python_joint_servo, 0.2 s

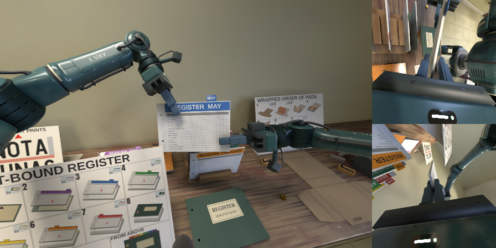R joints 114 69 -126 116 9 43 99, 402 -117 254, 5 99 -12, -90 10 42, 5. L joints 105 23 -83 70 -41 96 -31, 451 20 330, -41 -51 -76, -90 10 42, 23. Torso joints 345. Base. Camera 119 -2 494, 84 -2 -54, -2 -100 0
right.servo_j([1.986, 1.197, -2.197, 2.026, 0.154, 0.743, 1.731])
right.gripper.move(0.005)
left.servo_j([1.833, 0.396, -1.447, 1.214, -0.713, 1.672, -0.550])
left.gripper.move(0.023)
torso.move(0.345)
base.move(0.000, 0.000, 0.000)

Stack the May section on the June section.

right.servo_j([1.983, 1.198, -2.195, 2.026, 0.158, 0.744, 1.726])
right.gripper.move(0.000)
left.servo_j([1.829, 0.400, -1.444, 1.219, -0.711, 1.667, -0.552])
left.gripper.move(0.002)
